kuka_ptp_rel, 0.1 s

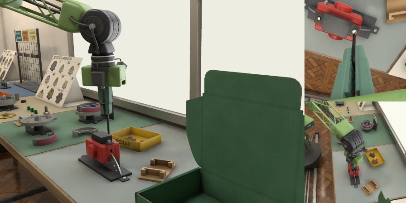R joints 6 46 64 1 70 92, 1030 -99 171, 1 2 -100, 99 -14 0, 4. Torso joints 538. Base. Camera 1285 -922 395, -15 97 -21, 99 15 -2

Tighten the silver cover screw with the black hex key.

PTP_REL {A1 -0.06, A2 0.15, A3 -0.25, A4 0.00, A5 0.21, A6 -8.36}
GRIP(0.0)
